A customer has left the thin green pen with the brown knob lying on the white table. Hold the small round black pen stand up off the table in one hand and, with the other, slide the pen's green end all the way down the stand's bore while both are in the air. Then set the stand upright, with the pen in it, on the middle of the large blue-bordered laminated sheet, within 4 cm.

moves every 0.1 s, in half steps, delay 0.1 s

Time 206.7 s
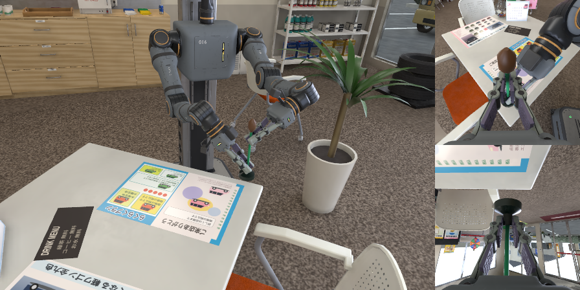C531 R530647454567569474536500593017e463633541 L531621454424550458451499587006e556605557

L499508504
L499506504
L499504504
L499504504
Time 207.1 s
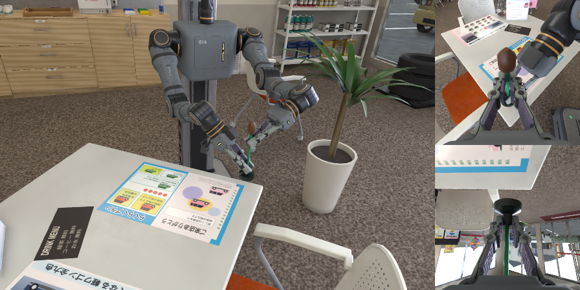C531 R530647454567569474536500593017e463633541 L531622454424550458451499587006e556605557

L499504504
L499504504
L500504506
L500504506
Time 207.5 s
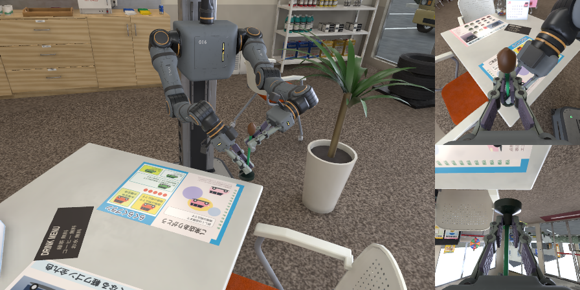C531 R530647454567569474536500593017e463633541 L531623454424550458451499587006e556605557

L500506506
hold
L499506504
R500496503 L499496504
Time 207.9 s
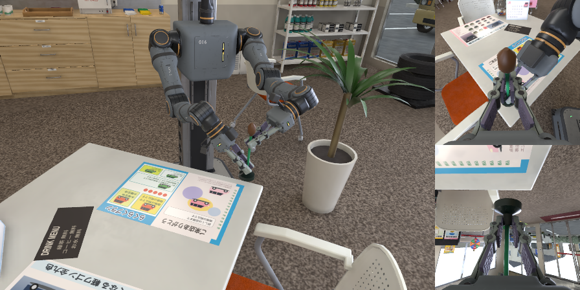C531 R530647454567569474536500593017e463633541 L531624454424550458451499587006e556606557

hold
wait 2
R497498503
hold
L499498504500500500539
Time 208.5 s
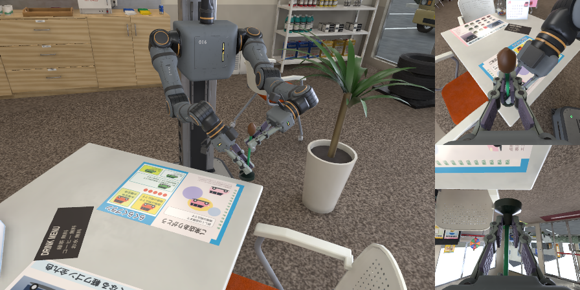C531 R530647454567569474536500593017e463633541 L531623454424550458451499587006e556606557

hold
hold
hold
hold
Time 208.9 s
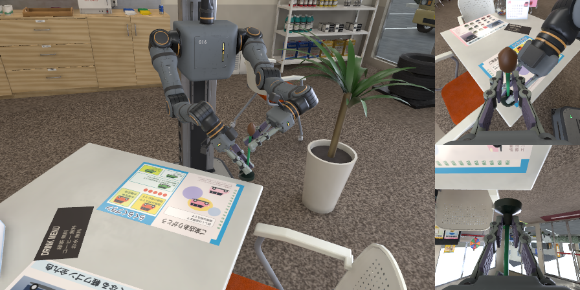C531 R530647454567569474536500593017e463633541 L531623454424550458451499587030e556605557

hold
hold
hold
L503494508
L513490513
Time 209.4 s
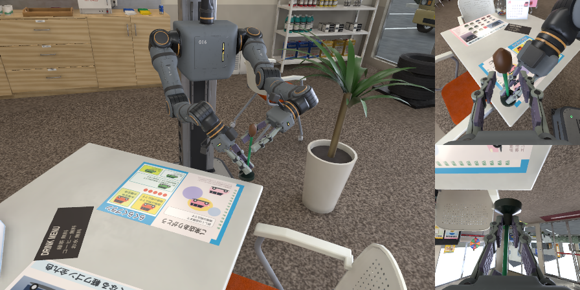C531 R530647454567569474536500593017e463633541 L531623454424550458451499587046e556605557

L533482524500500500540
L556472534500500500540
L580464547500500500540
L601460556500500500540
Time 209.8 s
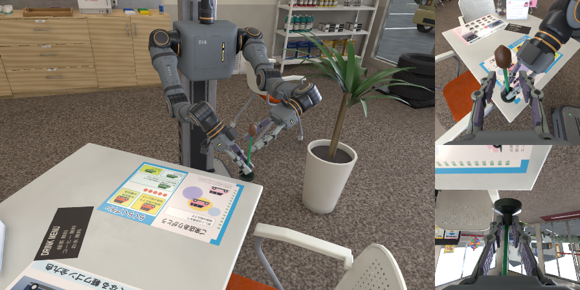C531 R530647454567569474536500593017e463633541 L537621457425550458451499587052e560608559

R496496501 L611462560500500500540
R486494500500502500500 L617466560500500500537
R467494499500504500500 L606472555
R443492495500508500500 L586476544
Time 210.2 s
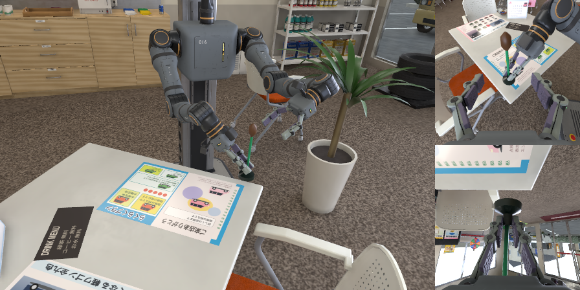C531 R528647454567569474536500593017e462633541 L557615467425550457450500587106e570610563

R422492491500510500500 L559482532
R405490489500514500500 L533488518
R394494489500514500500
R389498488500514500500 L503498506
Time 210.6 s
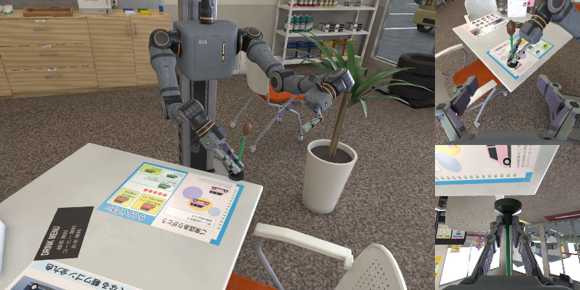C531 R517646452566569470542500591017e453637541 L565613470425550458451500587106e574609565

R388504486500514500500
R388510486500516500500
R391514486500516500500
R391520489500516500500
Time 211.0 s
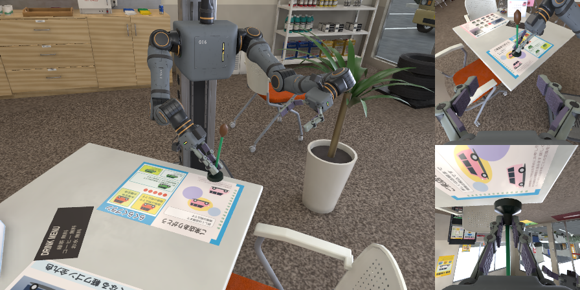C531 R497647450562569464550500587017e439640542 L565613470425550458451500587106e574609565

R392524488500514500500
R392528488500514500500
R398534488500514500500
R408538489501514501500
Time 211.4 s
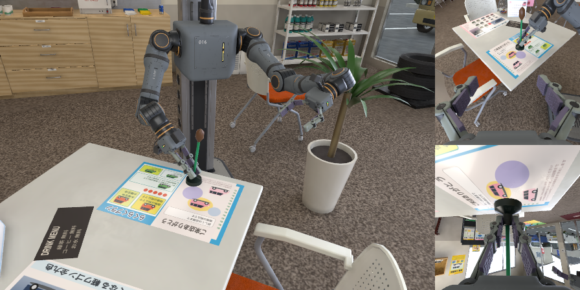C531 R482651448560569460556500583017e424640545 L565613470425550458451500587106e574609565

R426542493
R448544497499508501500
R467544499
R483540500499504501500
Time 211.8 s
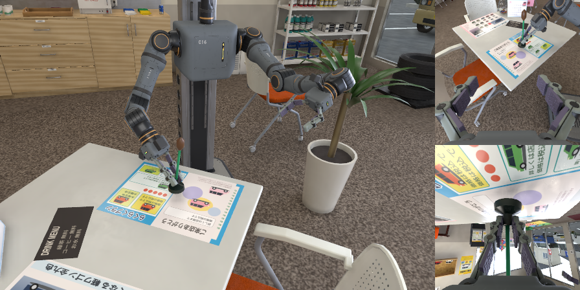C531 R469659446557569456561500579017e417640548 L565613470425550458451500587106e574609565

R493532502
R500522503
R501514501
hold
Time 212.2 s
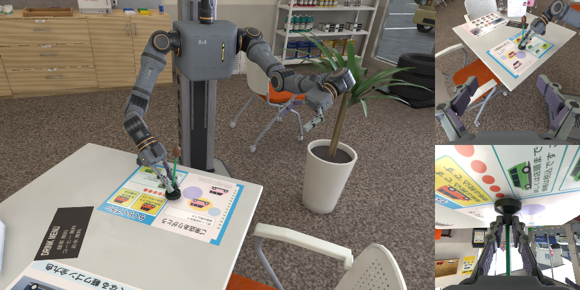C531 R469664446556570456561500579017e417641549 L565613470425551458451500587106e574609565

R500502503
hold
hold
R500500503501500499533
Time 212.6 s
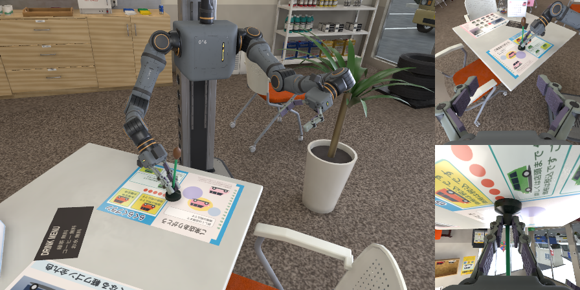C531 R469665446556569455561501579017e417641549 L565613470425550458451500587106e574609565

hold
hold
hold
hold
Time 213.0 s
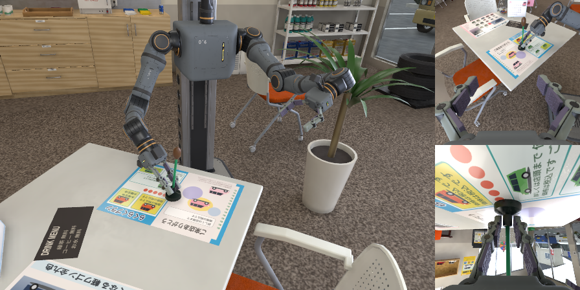C531 R469665446557569456561500579035e417641549 L565613470425550458451500587106e574609565

hold
R500496503
R494492506
R487486510
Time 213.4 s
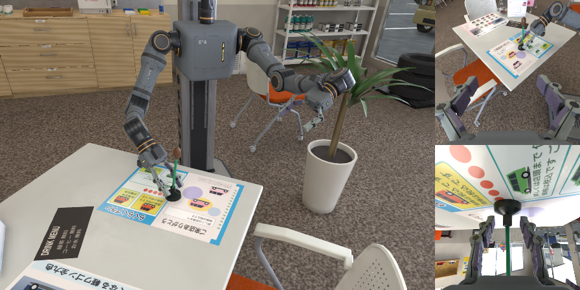C531 R469665446557569456561500579050e417641549 L565613470425550458451500587106e574609565

R476476519
R464464529500500500540
R451444539500500500540
R441430546500500500540
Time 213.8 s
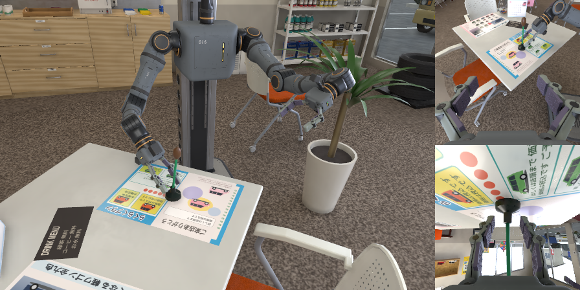C531 R465661449557569456562500579050e409639552 L565613470425550458451500587106e574609565

R436414552500498500540
R436408552500498500540
R444416546500498500536
R457432539
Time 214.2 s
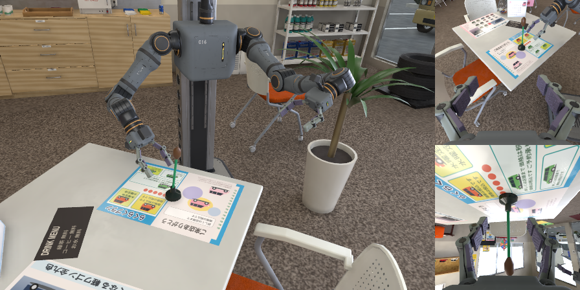C531 R455648457556569455562500579090e390627556 L565613470425550458451500587106e574609565

R472454526
hold
hold
R499494504
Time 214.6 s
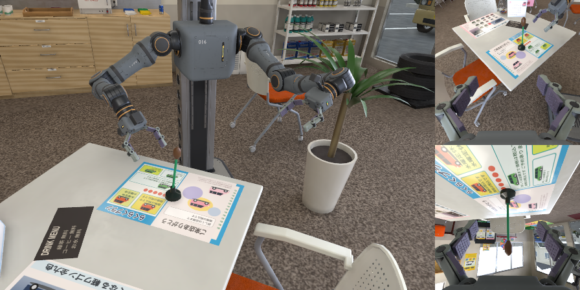C531 R450641461557569456561500579106e382617557 L565613470425550458451500587106e574609565

hold
hold
hold
hold
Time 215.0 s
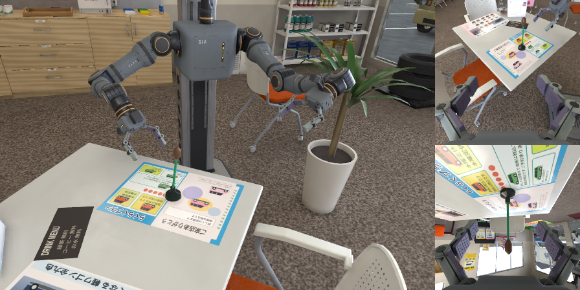C531 R450641461557570456561500579106e382617557 L565613470425551458451500587106e574609565

hold
hold
R501498504
hold
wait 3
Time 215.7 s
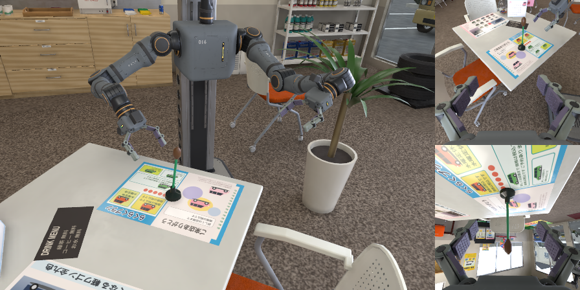C531 R450641461557569456561500579106e382617557 L565613470425551458451500587106e574609565

hold
hold
hold
hold
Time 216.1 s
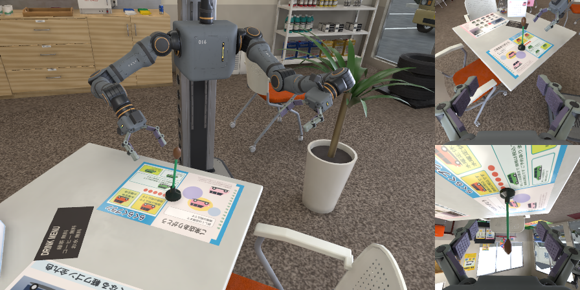C531 R450641461557569456561500579106e382617557 L565613470425551458451500587106e574609565

hold
hold
hold
hold
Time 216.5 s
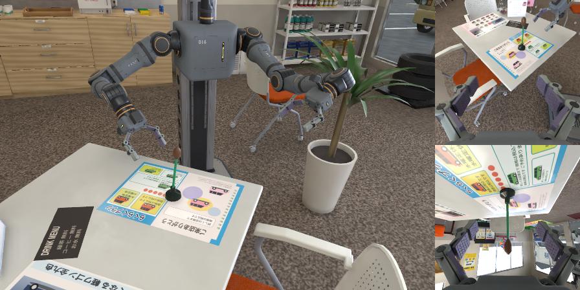C531 R450641461557569456561500579106e382617557 L565613470425551458451500587106e574609565

done
